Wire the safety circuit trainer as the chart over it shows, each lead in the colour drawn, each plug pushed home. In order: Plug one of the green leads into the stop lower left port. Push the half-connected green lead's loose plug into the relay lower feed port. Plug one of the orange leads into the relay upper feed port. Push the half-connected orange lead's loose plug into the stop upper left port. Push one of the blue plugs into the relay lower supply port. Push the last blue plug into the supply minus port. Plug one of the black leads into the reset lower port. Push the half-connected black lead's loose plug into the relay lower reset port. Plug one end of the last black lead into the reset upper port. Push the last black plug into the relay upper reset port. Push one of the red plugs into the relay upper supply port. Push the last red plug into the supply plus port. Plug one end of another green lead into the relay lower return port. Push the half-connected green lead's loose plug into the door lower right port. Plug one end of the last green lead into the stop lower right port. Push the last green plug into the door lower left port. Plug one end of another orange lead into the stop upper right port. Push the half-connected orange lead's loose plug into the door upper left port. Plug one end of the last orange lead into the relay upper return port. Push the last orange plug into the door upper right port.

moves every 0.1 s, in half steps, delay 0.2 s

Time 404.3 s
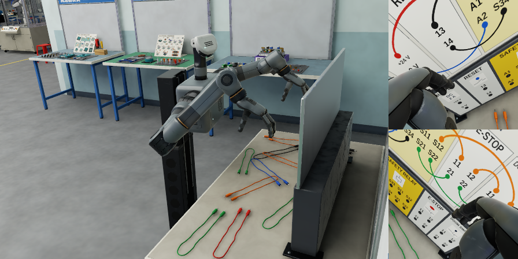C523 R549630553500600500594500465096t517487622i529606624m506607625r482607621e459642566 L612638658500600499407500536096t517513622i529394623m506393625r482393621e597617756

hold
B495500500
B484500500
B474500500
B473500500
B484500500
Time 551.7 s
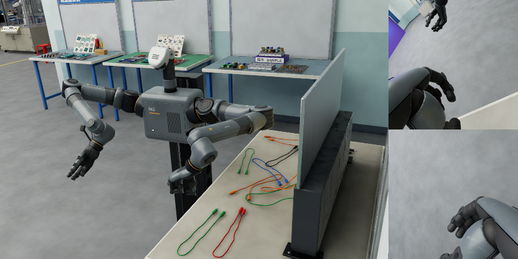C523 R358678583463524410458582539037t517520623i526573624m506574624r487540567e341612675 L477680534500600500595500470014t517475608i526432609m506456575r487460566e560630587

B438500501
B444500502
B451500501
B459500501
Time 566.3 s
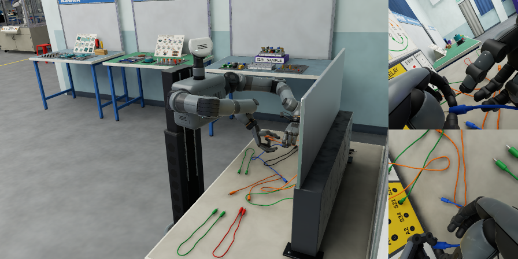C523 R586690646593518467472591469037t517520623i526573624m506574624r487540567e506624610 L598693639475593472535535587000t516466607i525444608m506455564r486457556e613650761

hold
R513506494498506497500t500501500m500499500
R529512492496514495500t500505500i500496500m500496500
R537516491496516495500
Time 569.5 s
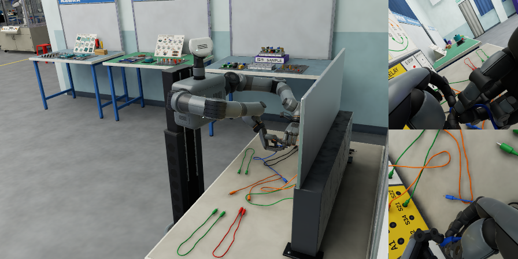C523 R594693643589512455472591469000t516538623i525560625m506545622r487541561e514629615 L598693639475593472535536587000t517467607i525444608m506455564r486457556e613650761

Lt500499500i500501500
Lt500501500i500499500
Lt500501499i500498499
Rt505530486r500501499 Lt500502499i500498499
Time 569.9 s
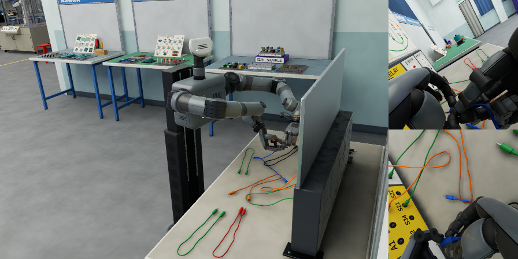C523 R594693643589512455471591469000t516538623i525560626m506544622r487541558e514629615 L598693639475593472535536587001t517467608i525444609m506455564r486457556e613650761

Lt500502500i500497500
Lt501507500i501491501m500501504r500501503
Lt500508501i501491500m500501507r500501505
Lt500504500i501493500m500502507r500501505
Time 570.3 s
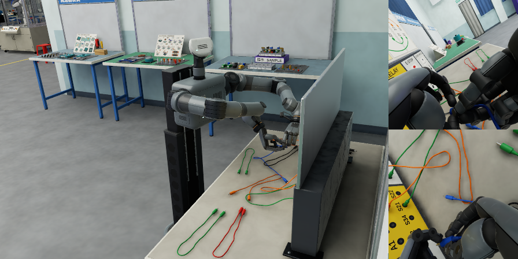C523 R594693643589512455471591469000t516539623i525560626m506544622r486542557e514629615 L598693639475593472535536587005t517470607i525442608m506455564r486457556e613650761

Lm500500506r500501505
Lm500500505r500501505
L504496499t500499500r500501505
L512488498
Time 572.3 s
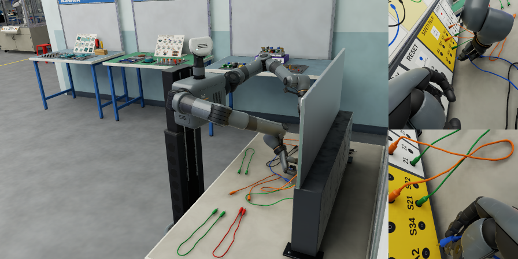C523 R613713614588527460454570446000t516539623i525560626m506544622r486543556e519638619 L630680687500600500500500600014t517475608i526432609m506457575r487460567e599621793

hold
L498500501500498500500
L499500498
L499500498500500500500
L499498498
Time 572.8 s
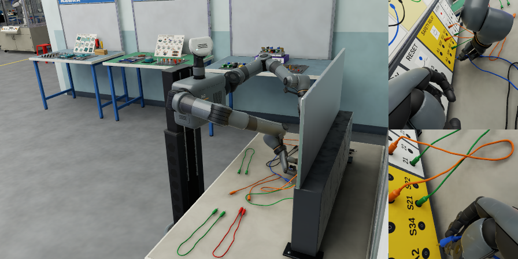C523 R613713614588527460454570446000t516539623i525560626m506544622r486543556e519637619 L630680687500600500499500600014t517475608i526432609m506457575r487460567e599621793

hold
hold
hold
R515500496501498502500
R529500492501496502500
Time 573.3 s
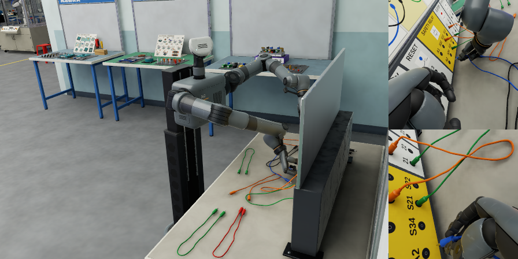C523 R613713614588527460454570446000t516539623i525560626m506544622r486543556e519637619 L630680687500600500499500600014t517475608i526432609m506457575r487460567e599621793

R533500489
R530500486
R527500489
R521500488
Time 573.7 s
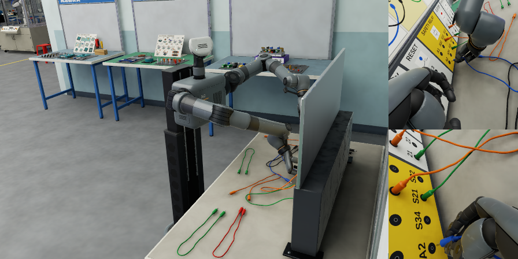C523 R618713612588528462454570446000t516539623i525560626m506544622r486543556e520639621 L630680687500600500499500600014t517475608i526432609m506457575r487460567e599621793

R521500488500498500500
R522498485
R523500484
R525498483
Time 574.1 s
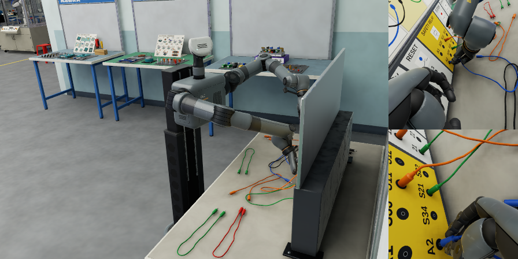C523 R623713610588529463454570445000t516539623i525560626m506544622r486543556e522641623 L630680687500600500500500600014t517475608i526432609m506457575r487460567e599621793

R522500485
hold
hold
hold
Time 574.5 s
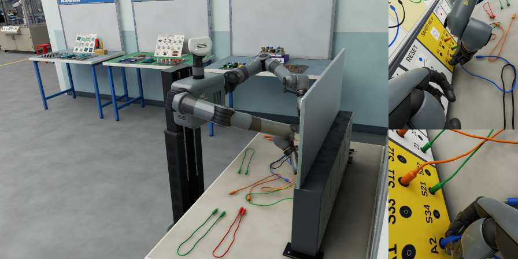C523 R624713610588529463454570446000t516539622i525560626m506544622r486543556e523642624 L629680687500600500500500600014t517475608i526432609m506457575r487460567e599621793

R513500490t505525489i499482493m500493496r500500501
R508500491t503509496i500494497m500507500r500499504 L504504492
R503500495t501489501i501508499m500521504r500498508 L496508473500506500500
R496500498t501481501i501512499m500526504r500500507 L486512450500512500500
R487500506t501478502i501513500m500520502r500499507 L472518420501516502500
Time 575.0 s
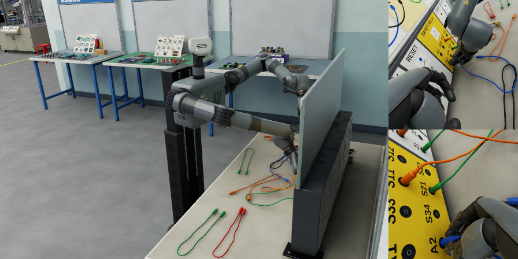C523 R624713610588529463454570445000t516539622i525561626m506545622r487542558e523641624 L629680687500600500499500600014t517475608i526432609m506457575r487460567e599622793

R472500512t500488501i501508500m500511500r500499506 L462522397500522500500e549550417
R455496520t500496500i500502500e485480481 L454530388500524500500
R443490528t500501500r500500501 L456534390499524498500
R433470528500502500500r500500498 L458540393499524498500
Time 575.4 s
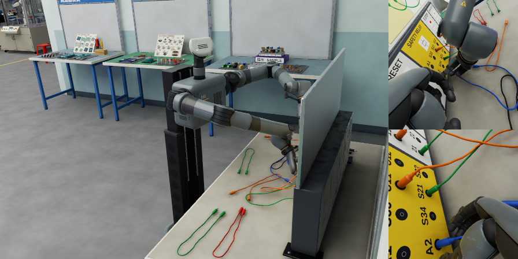C523 R620713612588528463454570445037t517519624i526574625m506572625r487540568e522640622 L623684668499600500514500599014t517475608i526432609m506457575r487460567e608630781

R424454520502506499500t500501500 L461548396499522498500
R414446494503510498500 L460552399499522498500
R405448471506514495500 L462556400499522498500
R402450458505516493500 L463560402499520498500
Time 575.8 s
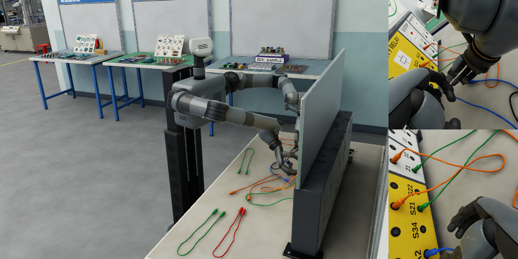C523 R605706616588528461454571447036t517520624i526573625m506573625r487540567e515632616 L614693645499600501530500595014t517475608i526432609m506457575r487460567e614641759

R401450453505518493500 L464564403499520498500
R400450452505518493500e408454468 L465568408499520498500e468534392
R400450452506518495500 L467568411499520498500e458528396
R399450450506518495500 L473558427497516500500
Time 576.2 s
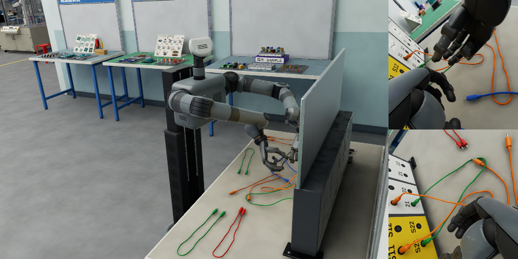C523 R584695607584526452451575455036t517520624i526573625m506573625r487540567e499623606 L606706625500600501545499589014t517475608i526432609m506457575r487460567e611651736

R399452450505518493500 L479544445497512500500
R399452453505518493500 L490526472
R403452455505518493500 L498508491
R419460462505516496500
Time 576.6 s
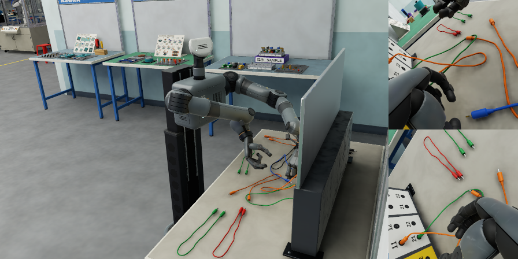C523 R562685597579525443450579465036t517520624i526573625m506573625r487540567e476614602 L600718610499600501555500584014t517475608i526432609m506457575r487460567e602656716

R443470474503512498500
R472484484
hold
hold
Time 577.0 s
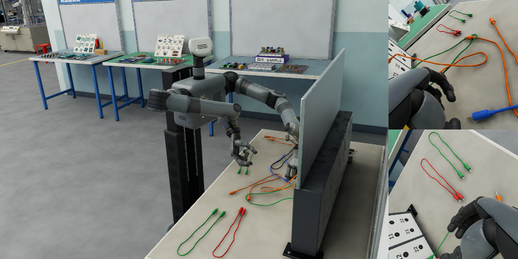C523 R546678590573525437449582473036t517520624i526573625m506573625r487540567e455611604 L600718610500600500555500584014t517475608i526432609m506457575r487460567e601657715

hold
L488522517500502500500
L479546532
L486552527499502498500
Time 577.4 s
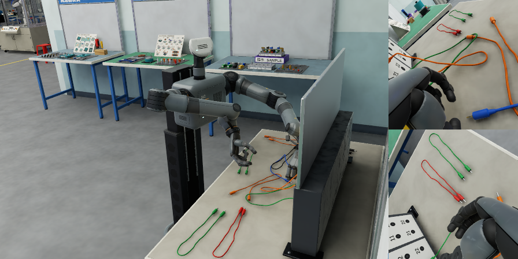C523 R546678590573525437449581473036t517520624i526573625m506573625r487540567e453611604 L601719610500600500555500584014t517475608i526432609m506457575r487460567e601657715

L496540511
L498524501
hold
hold
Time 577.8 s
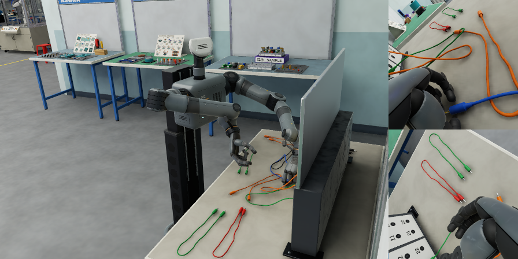C523 R546678590573525437449581473036t517520624i526573625m506573625r487540567e453611604 L598728614500600499556500583014t517475607i526433608m506457575r487460567e602661719

Li500499501
Lt500498500i500502501
Lt500495501i500504501
hold
R500500500 Li500504501
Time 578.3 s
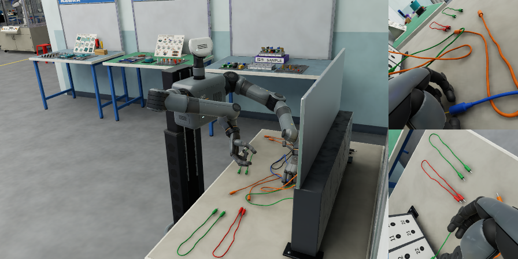C523 R546678590573525437449581473036t517520624i526573625m506573625r487540567e453611604 L598728614500600499556501583012t517474607i526434608m506457575r487460567e602662719

Lt500498500i500504500
Li500504500
Lt500498500i500504500
Lt500498501i500504501
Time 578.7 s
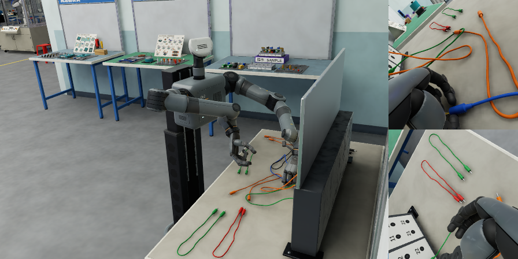C523 R546678590573525437449582473036t517520624i526573625m506573625r487540567e453611604 L598728614500600499556501583005t517470607i525439608m506457575r487460567e602662719

Lt500498501i500504501
Lt500500501i500501501
Lt500498499i500501499r500500499
Lt501495498i500504497m500500497r500500497
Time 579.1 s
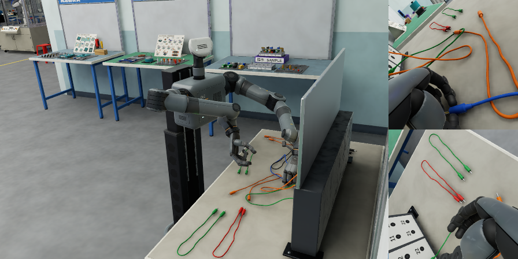C523 R546678590573525437449582473036t517520624i526573625m506573625r487540567e453611604 L598728614500600499556501583002t517468607i525443609m506457575r487460567e602662719

R502500503502500499500 L501506502t501492497i499507496
R512504521503496498500 L501494502m500500497r500500497
R526508546502492496500e535492495 L501478504t501492498i499507497m500500497r500500497
R540510576503488495500 L502450512498498501500i499508497m500500497r500500497e522470518
R552512597505484493500 L501426524498494504500t502492497m500500497r500500497e530464538
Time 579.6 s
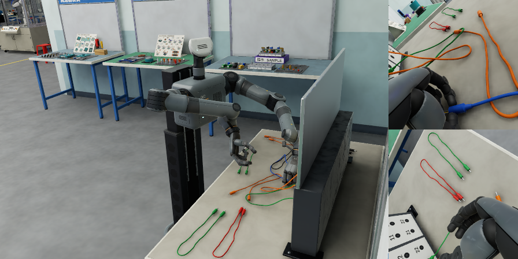C523 R547678592574525438450582473036t517520624i526573625m506573625r487540567e454611604 L598728614500600500556500583000t517467606i525444607m506456572r487460564e602662719

R555514607505482493500 L501408543495490507500e537466565
R555516607505482493500 L500400558492488512500m500500497r500499497e537470588
R555516607507482492500 L502404573482486522500e533478612
R555514607507482492500 L501414578475486530500
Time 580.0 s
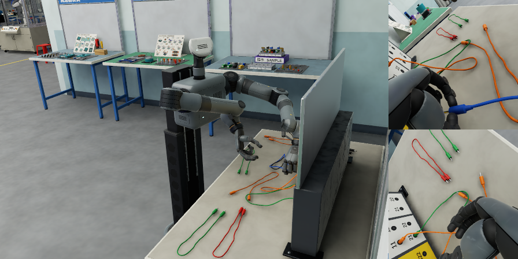C523 R558681610581523447457585470036t517520624i526573625m506573625r487540567e470611602 L598713619498600497552503585000t517466607i525444608m506456568r487460560e608655728

R555516607507482492500 L502436573471486531500m500500497r500499498
R555516602507482492500 L502458557474490528500
R559520581506484495500e582524529 L501482533484494518500
R561524554505488496500e568524528 Lm500499499r500499500
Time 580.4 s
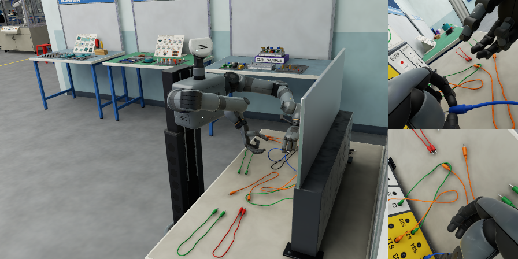C523 R570684633589520458465589469036t517520624i526573625m506573625r487540567e490615605 L598695634482596480541526588000t517466607i525444608m506456565r487458557e613652753

R553524519e542522518 L498500497500500503500
R540522496502496499500e519516508
R521512491
R507502499 L500500503
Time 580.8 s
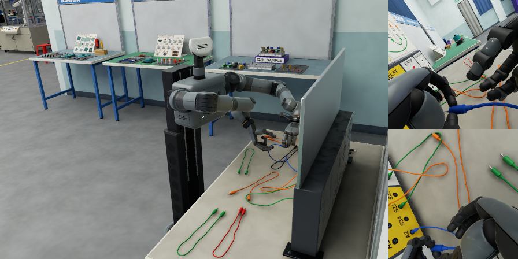C523 R583688646592518466471590469036t517520624i526573625m506573625r487540567e505620610 L598693638475593472536535586000t517466607i525444608m506456563r486457556e612654760

hold
hold
hold
B500500505
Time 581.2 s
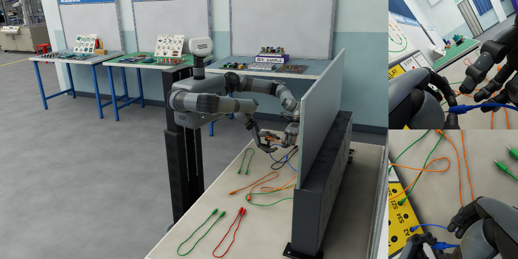C523 R586690645593518467471591469036t517520624i526573625m506573625r487540567e506621610 L597692638475593472536535586000t517466607i525444608m506455563r486457557e612654760

R499500498 B500500518
R500500500 B500500535
R502500503 L502498503 B500500551
L504498505 B500500562
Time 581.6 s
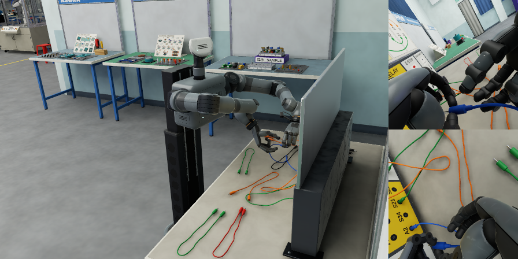C523 R587690646593518469472591469036t517520624i526573625m506573625r487540567e507621611 L599693640476593472534535587000t517466607i525444608m506455563r486457557e611654762

R502500506 L504500505 B500500568
B500500571
B500500571
B500500566
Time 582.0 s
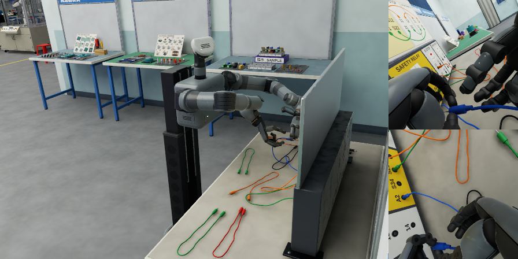C523 R598690662597518483477591465036t517520624i526573625m506573625r487540567e527621616 L611692657480593469521535591000t517466607i525444608m506455563r486457557e603654782

B500500558
B500500545
B500500530
R499500496 B500500514
